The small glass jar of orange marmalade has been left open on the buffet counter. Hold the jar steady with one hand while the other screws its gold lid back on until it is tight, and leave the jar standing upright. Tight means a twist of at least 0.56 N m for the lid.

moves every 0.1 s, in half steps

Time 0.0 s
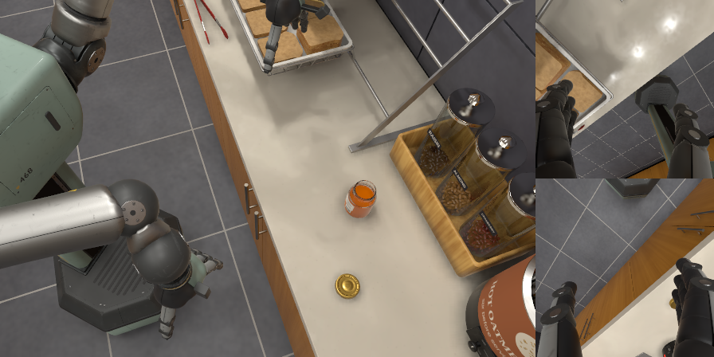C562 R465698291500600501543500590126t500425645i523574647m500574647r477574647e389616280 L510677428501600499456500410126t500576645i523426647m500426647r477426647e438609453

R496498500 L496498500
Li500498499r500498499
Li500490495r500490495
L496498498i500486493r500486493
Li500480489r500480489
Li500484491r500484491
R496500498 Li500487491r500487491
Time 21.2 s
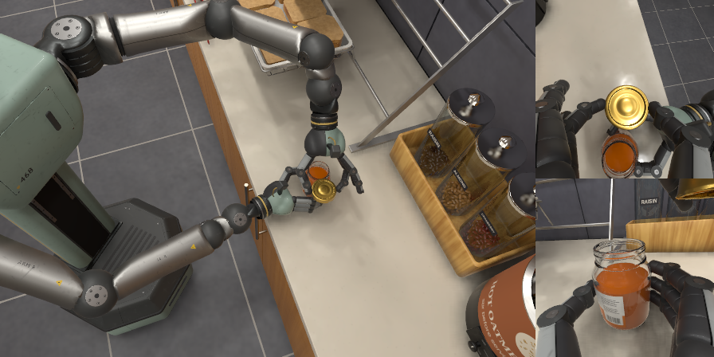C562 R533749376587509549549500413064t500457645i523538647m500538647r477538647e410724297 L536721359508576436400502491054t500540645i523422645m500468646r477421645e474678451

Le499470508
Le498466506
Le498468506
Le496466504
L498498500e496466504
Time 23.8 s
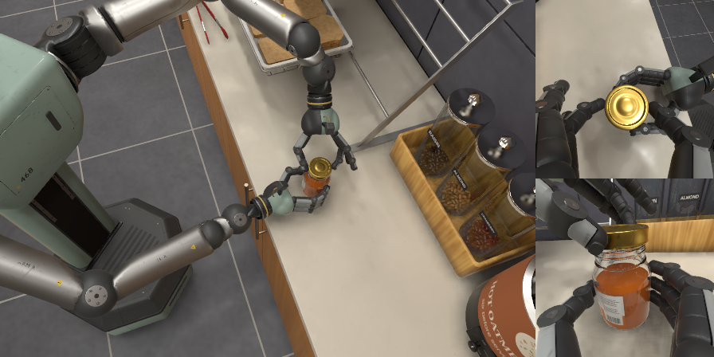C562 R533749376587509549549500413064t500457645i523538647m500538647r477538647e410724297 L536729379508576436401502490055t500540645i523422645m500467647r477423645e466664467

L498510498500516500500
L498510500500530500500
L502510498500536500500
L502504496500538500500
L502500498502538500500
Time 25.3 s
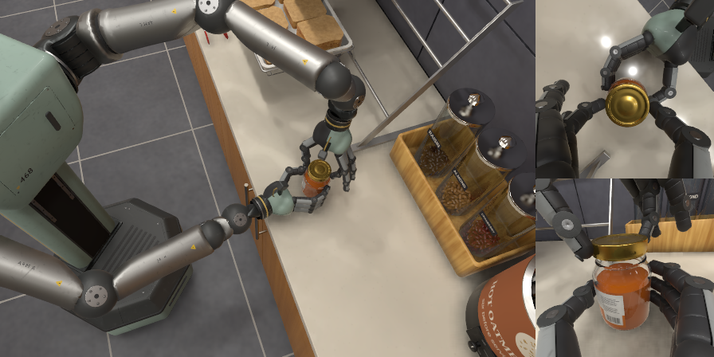C562 R533748375587509549549500413064t500457645i523539647m500538647r477538647e410724297 L536731377488596476413501549055t500541645i523422645m500468647r477423645e473649424

L494494496529512484500
L494494496529512484500
L494496496525512484500
L494496498517508489500
L496496500
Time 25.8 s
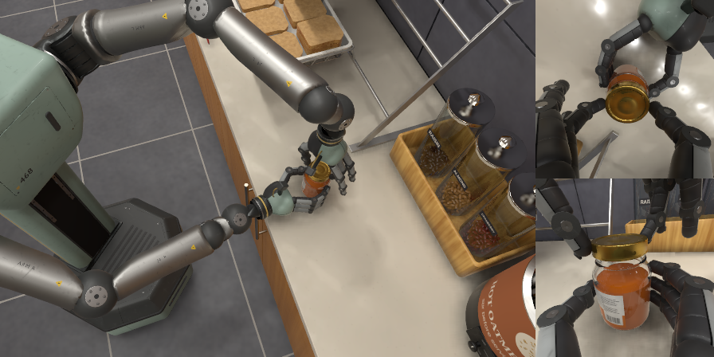C562 R533748375587509549549500413064t500457645i523539647m500538647r477538647e410724297 L536731377500600500418500557055t500541645i523422645m500468647r477423645e471644416

hold
hold
Rt500525495i500487498m500486498r500486498 L496498498500526502500t500487498i500498499m500517496r500497499e503514488
Rt500536490i500481496m500481496r500481496 L496498498500554502500t500475495i500495498m500532489r500494498
Rt500537490i500480497m500480496r500480496 L496498498500576500500t500463488i500496498m500548477r500495498e501504490
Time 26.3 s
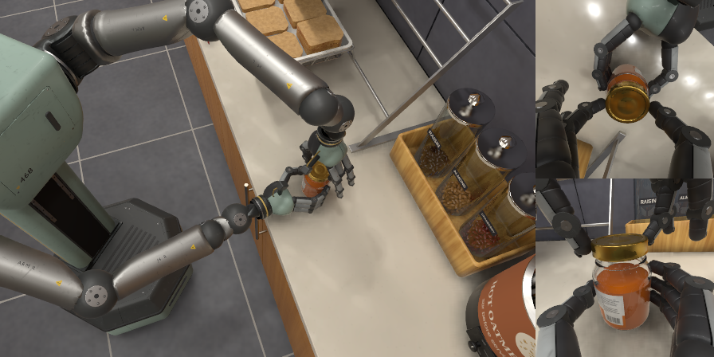C562 R533748376587509549549500413063t500457645i523539647m500538647r477538647e410724297 L536731377500600500430500572055t500541645i523421644m500468647r477420644e471645415

Rt500538489i500479496m500479496r500479496 L496496498500588500500t500462487i500499500m500549475r500499500
L496498498500596500500t500462487i500502501e501504492
L496498500500598500500i500503501r500502501e505510492
L496498500500598502500e503512492
L496496500502596502500i500502501e499506490
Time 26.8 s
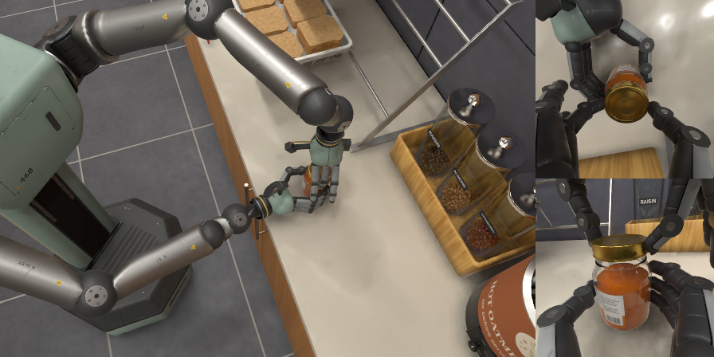C562 R533748376587509549549500413063t500458645i523538647m500538647r477538647e410724297 L535732376500600499508501600053t500539645i523421645m500468646r477419644e471645416

L496496500502598500500e501506490
L496496500500598500500t500464488m500550475r500501500
L496496502500596500500e501502492
L496496502502598500500e501506492
L496496502502598500500r500502501e503510490
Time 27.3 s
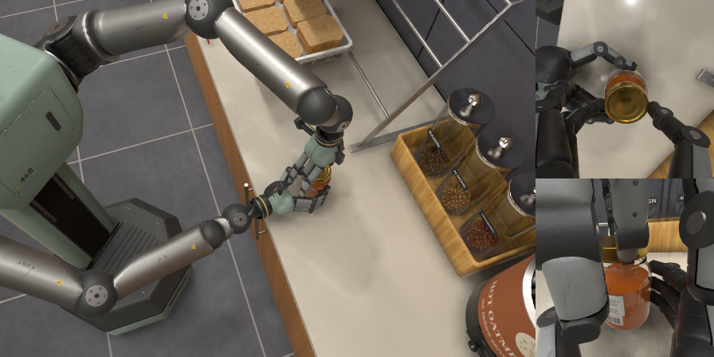C562 R533749376587509549549500413063t500458645i523538647m500538647r477538647e410724297 L535732377500600500583501556053t500538645i523422645m500468646r477421645e471645416

L496496502500598500500
L498496502500596500500e498500494
L498496502500598498500e500502496
L498496502500598498500e502506496
L498496502500598500500e503508492
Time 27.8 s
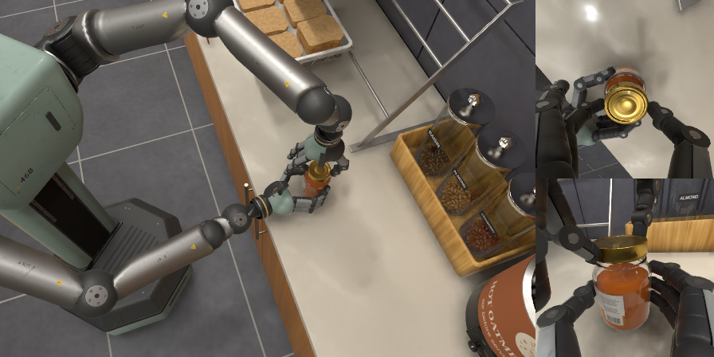C562 R533748376587509549549500413063t500458645i523538647m500538647r477538647e410724297 L535732377500600500595500470053t500538645i523422645m500468647r477423645e471644417

L500496502500598500500
L500496502500596500500e501504492
L500496500500594500500
L500496500500588500500e500508496
L498496500500572500500
